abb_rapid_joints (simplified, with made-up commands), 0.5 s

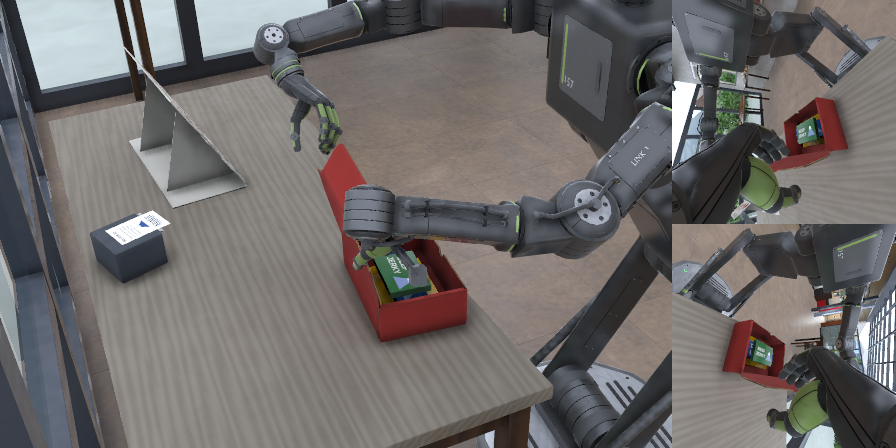R joints 88 36 -92 49 139 -94 -147, 565 -202 246, 29 48 -83, -85 53 0, 44, tips 15 17 125, 21 76 126, 4 76 125, -12 77 122, -28 79 109. L joints 70 31 -46 52 106 -108 -138, 558 202 247, 29 -50 -81, 86 51 0, 44, tips 15 -17 125, 21 -76 125, 4 -76 125, -12 -77 122, -27 -79 109. Torso joints 467. Base. Camera 824 1212 975, -17 -83 -54, -97 25 -7
T_ROB_R: MoveAbsJ [87.9,35.7,-91.6,48.9,138.9,-93.9,-146.5], v10, fine, tool0;
T_ROB_R: g_MoveTo 44.1;
T_ROB_R: Set_thumb [15.1,17.3,124.6];
T_ROB_R: Set_index [20.9,76.2,125.5];
T_ROB_R: Set_middle [3.8,76.5,125.2];
T_ROB_R: Set_ring [-12.0,76.9,121.9];
T_ROB_R: Set_little [-27.6,79.1,109.0];
T_ROB_L: MoveAbsJ [69.8,31.4,-45.9,51.6,106.4,-108.0,-137.9], v10, fine, tool0;
T_ROB_L: g_MoveTo 44.1;
T_ROB_L: Set_thumb [15.1,-17.1,124.5];
T_ROB_L: Set_index [21.1,-76.0,125.2];
T_ROB_L: Set_middle [3.6,-76.3,125.0];
T_ROB_L: Set_ring [-12.2,-77.2,121.6];
T_ROB_L: Set_little [-27.5,-78.7,109.4];
Set_torso [466.5];
Set_base [0.0,0.0,0.0];

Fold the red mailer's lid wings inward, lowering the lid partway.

T_ROB_R: MoveAbsJ [85.5,35.9,-91.1,51.9,137.8,-91.0,-147.0], v60, fine, tool0;
T_ROB_R: g_MoveTo 34.8;
T_ROB_R: Set_thumb [15.1,23.3,124.6];
T_ROB_R: Set_index [20.9,71.2,125.5];
T_ROB_R: Set_middle [3.8,71.5,125.2];
T_ROB_R: Set_ring [-12.0,71.9,121.9];
T_ROB_R: Set_little [-27.6,73.2,109.0];
T_ROB_L: MoveAbsJ [67.9,29.8,-46.3,50.8,105.0,-105.9,-139.4], v60, fine, tool0;
T_ROB_L: g_MoveTo 35.0;
T_ROB_L: Set_thumb [15.1,-23.1,124.5];
T_ROB_L: Set_index [21.1,-71.0,125.2];
T_ROB_L: Set_middle [3.7,-71.3,125.0];
T_ROB_L: Set_ring [-12.2,-72.1,121.6];
T_ROB_L: Set_little [-27.5,-74.7,109.4];
